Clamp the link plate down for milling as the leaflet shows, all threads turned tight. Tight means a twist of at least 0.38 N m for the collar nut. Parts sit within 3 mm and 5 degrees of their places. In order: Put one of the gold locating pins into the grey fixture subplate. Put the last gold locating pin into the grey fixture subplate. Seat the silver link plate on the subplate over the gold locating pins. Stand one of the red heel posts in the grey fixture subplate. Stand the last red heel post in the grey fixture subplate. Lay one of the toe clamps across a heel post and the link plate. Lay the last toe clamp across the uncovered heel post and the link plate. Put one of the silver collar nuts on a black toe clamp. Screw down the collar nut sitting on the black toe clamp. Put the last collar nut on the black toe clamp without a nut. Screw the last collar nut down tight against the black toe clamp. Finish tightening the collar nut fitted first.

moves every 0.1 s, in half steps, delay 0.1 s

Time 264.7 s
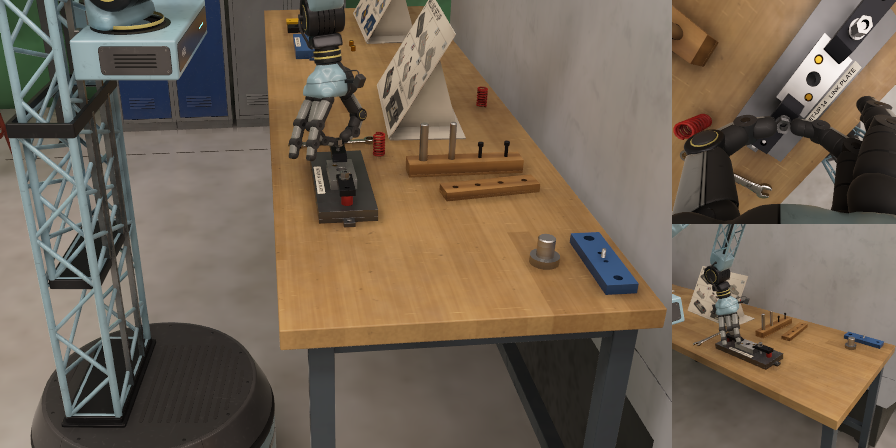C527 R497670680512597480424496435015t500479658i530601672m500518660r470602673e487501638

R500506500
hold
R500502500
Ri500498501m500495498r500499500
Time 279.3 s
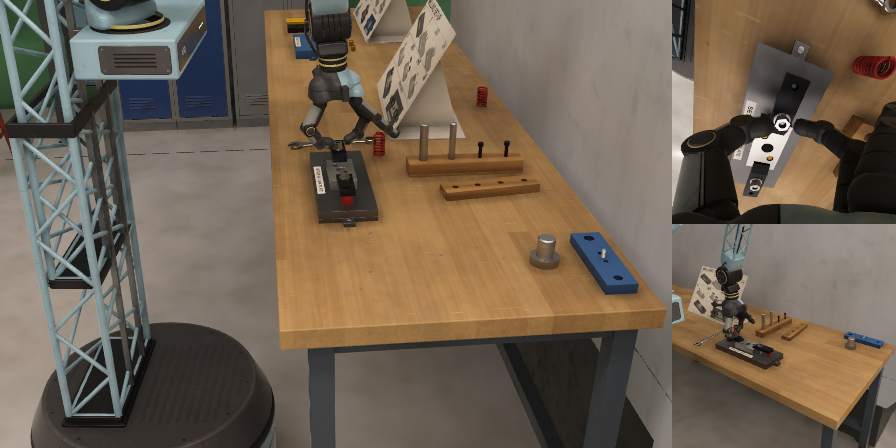C527 R498670681506600503586493550023t500476658i530624657m500522660r470623659e479496632

R500500500500434500500m500495500
R500500500500436500500t500504500m500495500
R500500500500454500500t500499500m500495500e502490526
R501500501500478500500t500502498i500499500m500495497r500502498
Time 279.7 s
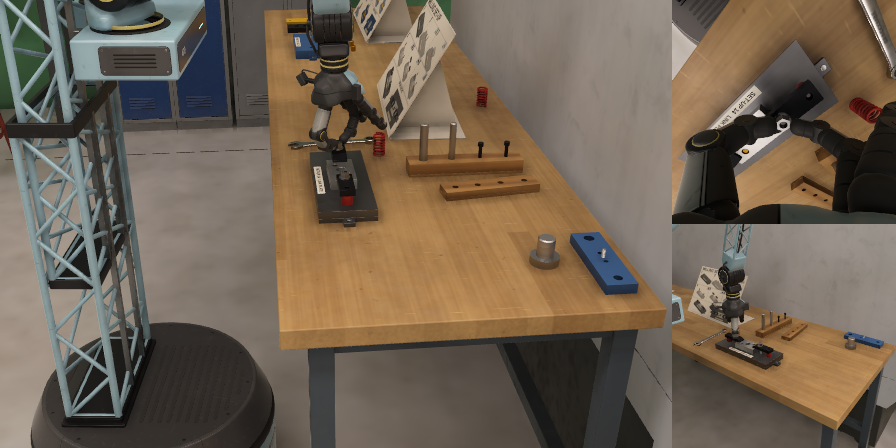C527 R497670681504600506558493581014t500479658i530624657m500517660r470622660e479493637

Rt500506495i500496503m500489493r500499501
Rt500512493i500492506m500483489r500495504
Ri500492506r500492506
R500498500500502500500t500512494i500494504m500483491r500491507
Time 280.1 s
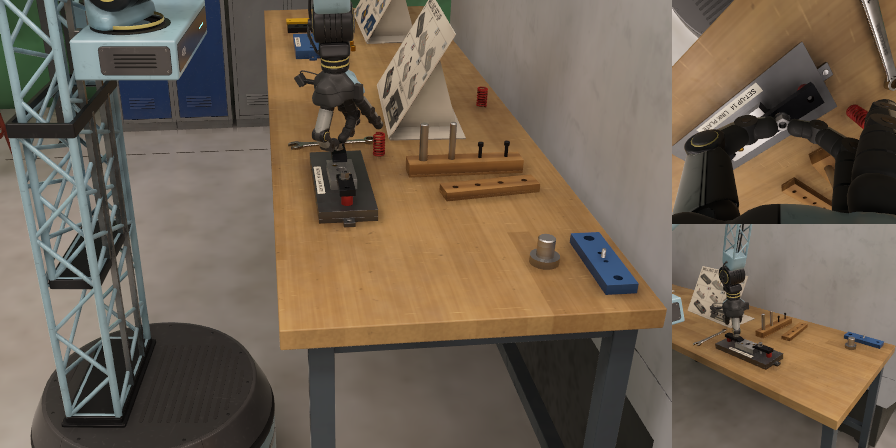C527 R497670681504600506556493583011t500480657i530612667m500514658r470617664e480493638

R500500500500504500500t500512494i500497502m500482491r500492506
R500500500500522500500t500513494r500492505e499508482
R500500500500546500500i500502499r500496503
R501502499500562500500r500497502e501512475
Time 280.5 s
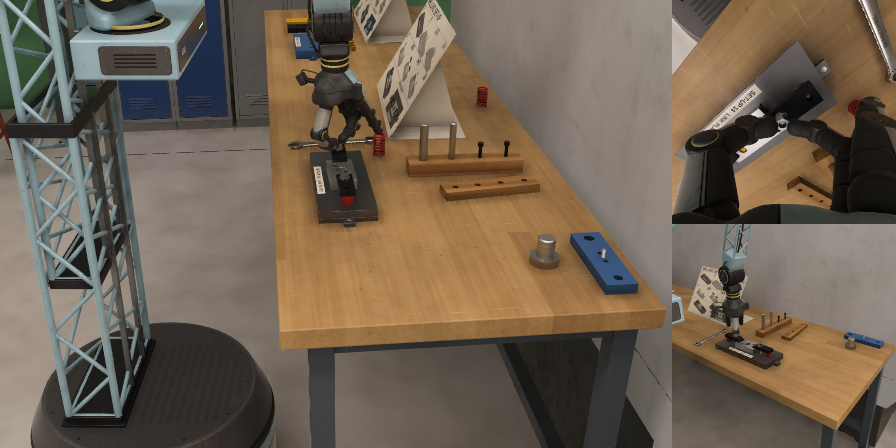C527 R498670681505600505568493573010t500481658i530605672m500514659r470607670e479494636

R500502500500570500500r500496502
R500502500500572500500t500511494m500484491r500499501
R500502500500574500500r500499500e503516477
R500502500500576500500t500510494m500485492r500498501
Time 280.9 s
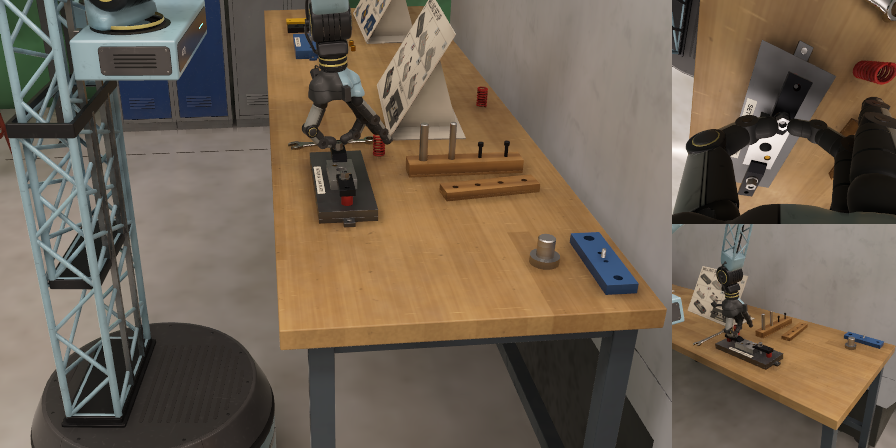C527 R498670681507600502595493530010t500481658i530608670m500514659r470606671e479496632

R500502500500580500500r500498501
R500502500500582500500t500510495m500486493r500496502e505518479
R501502501500586500500
R501502501500588500500
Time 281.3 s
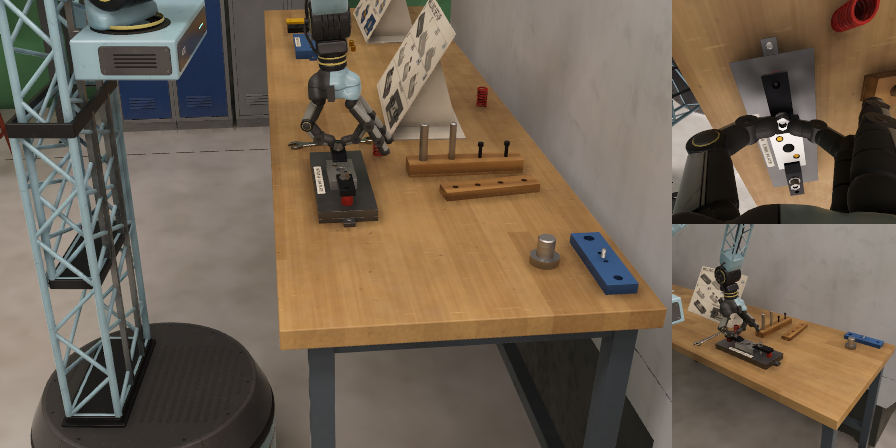C527 R497670680506600498596493472010t500481658i530608670m500514659r470602673e480499628

R501502501500590500500r500497501e507516487
R501502501500592500500
R501502501500594500500t500509495m500487493r500497501
R501502501500594500500r500496502e506514494
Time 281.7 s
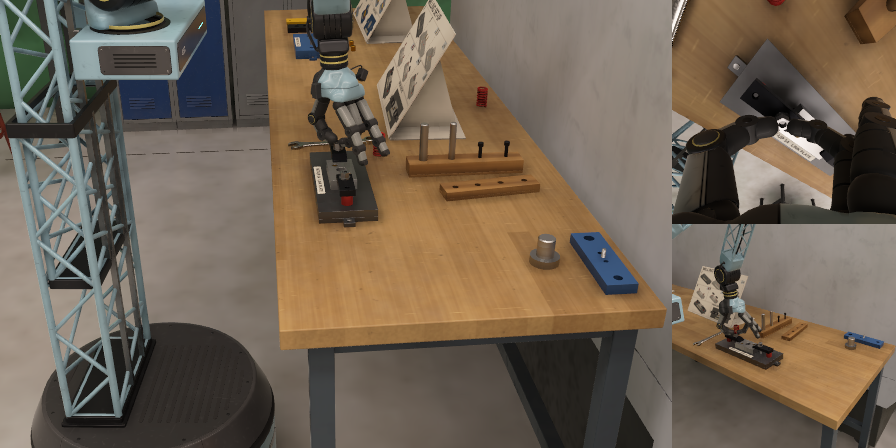C527 R497670680504600495559493419010t500481658i530608670m500514659r470599675e481502626

R501502501500596500500r500496502
R501502501500598500500
R501502501499600501500e506510497
R501502501499602501500
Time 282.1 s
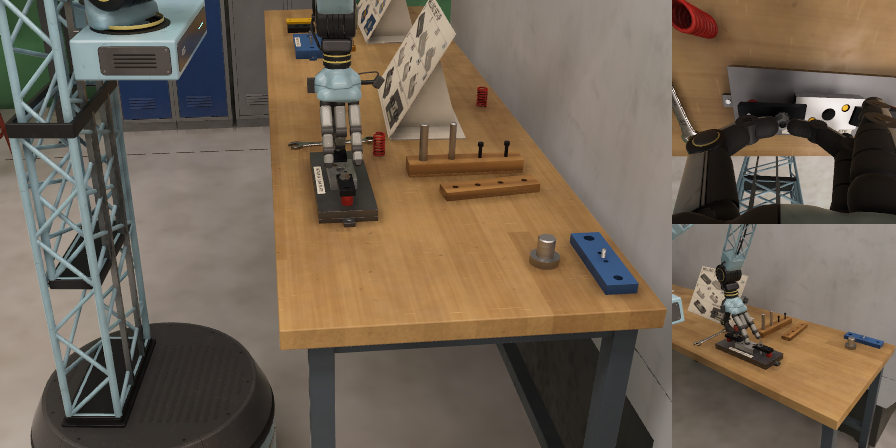C527 R497670680499600493493493401010t500481658i530608670m500514659r470595676e482503625

R503502500500602500500
R503502500499602499500e501502499
R503502500500602500500
R503502500500602500500
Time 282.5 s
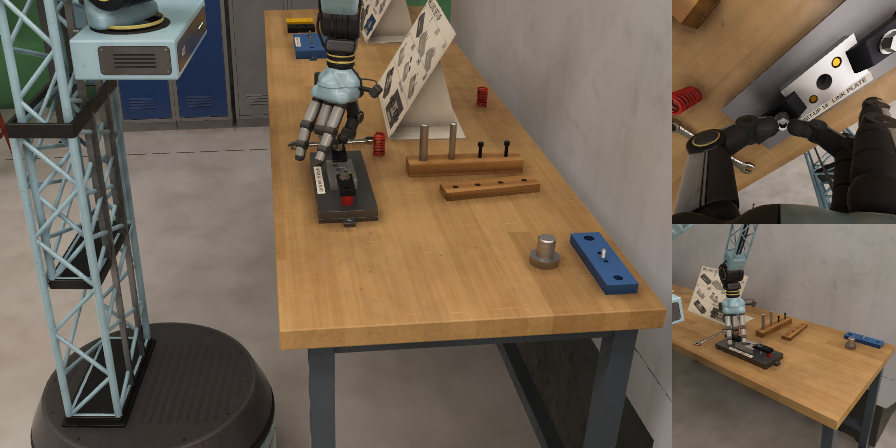C527 R497670681495600495428493431010t500481658i530608670m500514659r470595676e482503625

R503502500500602500500
R503502500499600501500
R503502500500596500500
R503502500500594500500
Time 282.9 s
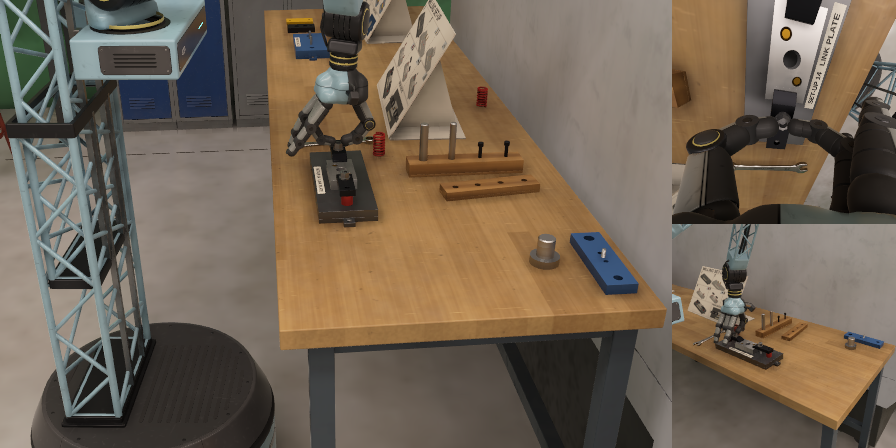C527 R497670681493600500400493495010t500481658i530608670m500515659r470595676e481501627

R503502500500594500500
R503502500500592500500e498484524
R503502500500590500500
R503502500499590501500
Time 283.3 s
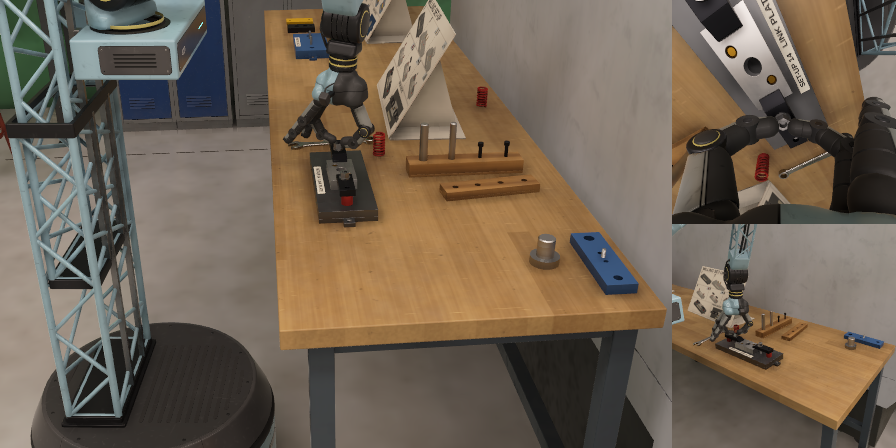C527 R497670681494600505419493558010t500481658i530608670m500515659r470595676e480497633

R501502499499590501500
R501502499500580500500t500506497m500490496
R501502499500546500500t500501499m500497499
R501502499500502500500t500499500m500501500
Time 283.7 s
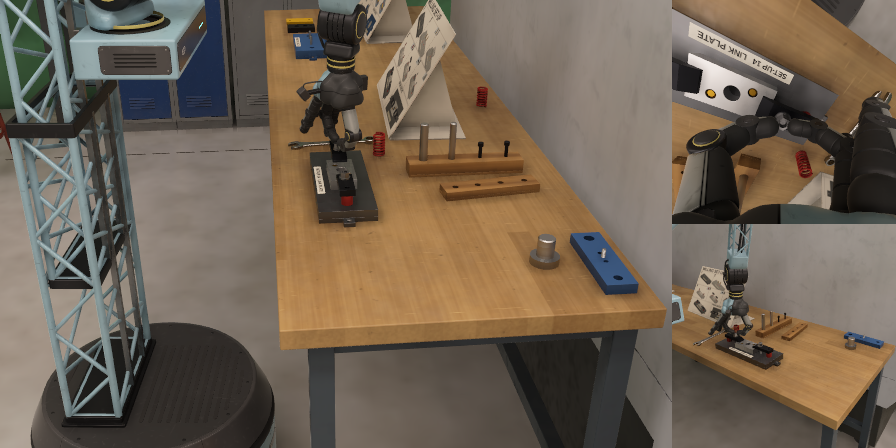C527 R497670681497600507458492591010t500481658i530608670m500515660r470595676e480492642

R501502499500456500500
R500502500500424500500t500499500m500501500
R500502500500412500500t500498500m500501500
R499502499500410500500t500495500m500504500
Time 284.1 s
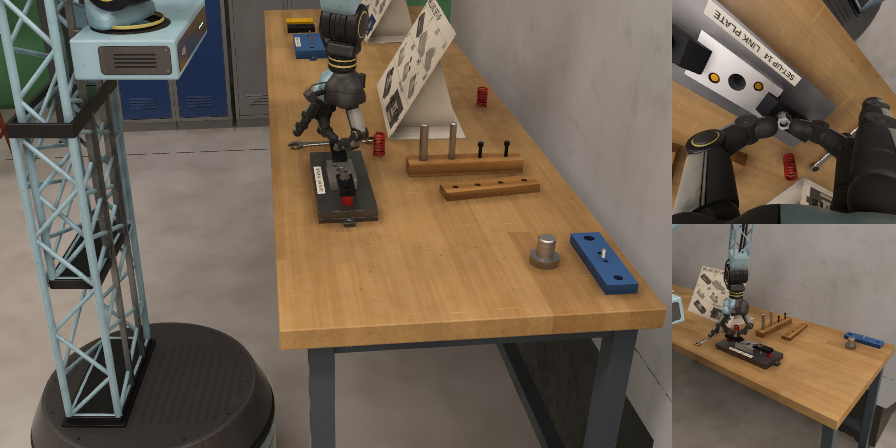C527 R497670681494600505424493565013t500480658i530608670m500517660r470595676e480496634

R499502499500408500500t500494500i500507495m500506500r500512494
R499502499500406500500m500506500r500517491
R500500500500408500500t500498500i500513490m500504500r500517490
R501500501500406500500m500501500r500515490
